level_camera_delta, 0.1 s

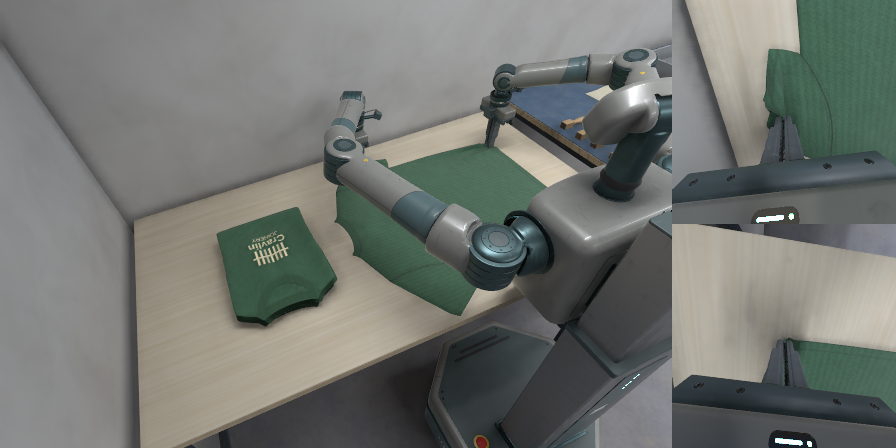R 508 882 1231, 0 100 0, 37 0 -93, 4. L 0 877 1138, 0 100 0, 37 0 -93, 4. Base. Camera 897, -6 72 69, 100 9 0

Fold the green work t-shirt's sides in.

R502493497500500500496 L504476490500500500501 B500500500
